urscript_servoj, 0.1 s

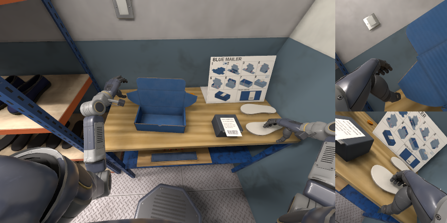R joints 67 47 -36 69 56 -83 -47, 503 -491 43, 2 1 -100, 95 32 2, 76, tips 15 1 124, 21 92 125, 4 92 125, -12 93 122, -27 91 108. L joints 56 21 -33 105 37 -46 -14, 581 348 167, 68 -6 -74, -74 -10 -67, 71, tips 14 -4 125, 21 -89 125, 4 -90 125, -13 -90 122, -27 -91 108. Torso joints 532. Base. Camera 108 13 589, 63 11 -77, 17 -99 0
servoj([1.1619, 0.8246, -0.6226, 1.2098, 0.9714, -1.4500, -0.8241]) # right
rq_move(54) # right
set_thumb([0.015, 0.001, 0.124]) # right
set_index([0.021, 0.092, 0.125]) # right
set_middle([0.004, 0.092, 0.125]) # right
set_ring([-0.012, 0.093, 0.122]) # right
set_little([-0.027, 0.091, 0.108]) # right
servoj([0.9772, 0.3690, -0.5702, 1.8295, 0.6500, -0.7978, -0.2487]) # left
rq_move(68) # left
set_thumb([0.014, -0.004, 0.125]) # left
set_index([0.021, -0.089, 0.125]) # left
set_middle([0.004, -0.090, 0.125]) # left
set_ring([-0.013, -0.090, 0.122]) # left
set_little([-0.027, -0.091, 0.108]) # left
set_torso([0.532])
set_base([0.000, 0.000, 0.0000])

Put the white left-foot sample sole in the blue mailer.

servoj([1.1627, 0.8243, -0.6225, 1.2109, 0.9716, -1.4507, -0.8242]) # right
set_index([0.021, 0.093, 0.125]) # right
set_ring([-0.013, 0.093, 0.122]) # right
servoj([1.0031, 0.3609, -0.5668, 1.8379, 0.6890, -0.8145, -0.2873]) # left
set_little([-0.027, -0.092, 0.109]) # left
set_base([0.008, -0.009, 0.0071])
